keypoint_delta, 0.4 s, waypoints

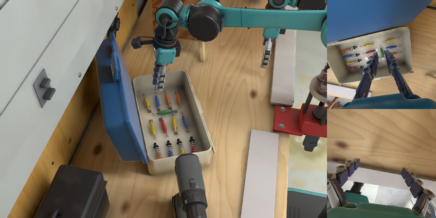R 355 942 1073, 0 100 0, 24 0 97, 116. L -32 854 852, -15 99 -3, -19 0 98, 22. Camera 1004, -1 75 66, 100 2 0

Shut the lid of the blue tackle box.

R501500500499499500499500500 L495374520385445477385445477
